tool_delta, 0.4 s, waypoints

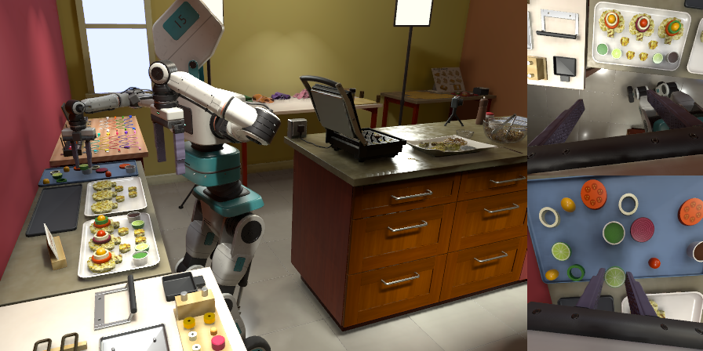R -799 577 1720, 0 100 0, 99 0 14, 41. L -269 371 1122, 0 100 0, -57 0 82, 128. Base. Camera 648, 0 34 94, 100 0 0

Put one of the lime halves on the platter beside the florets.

R377603488499500453499 L500500500 B500500500
